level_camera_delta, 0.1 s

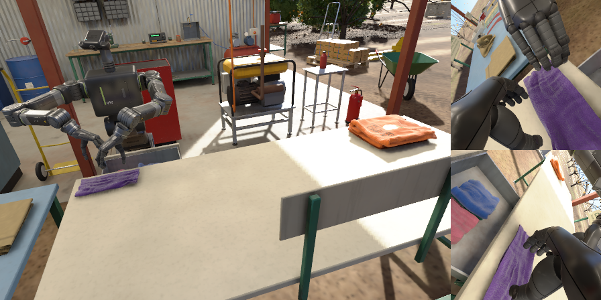R -649 599 1107, 10 95 -29, 97 -2 26, 68, tips 15 6 124, 21 89 125, 4 89 125, -12 90 122, -28 91 109. L -533 599 1027, 2 99 -14, 97 2 26, 68, tips 15 -5 125, 21 -88 125, 4 -88 125, -12 -89 121, -28 -91 109. Base. Camera 1516, -3 48 88, 100 6 0

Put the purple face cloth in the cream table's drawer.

R500501499500500500499t500500500i500501500m500500500r500500500l500499500 L500501499500500500501i500500500m500500500r500500500l500500500 B500500500
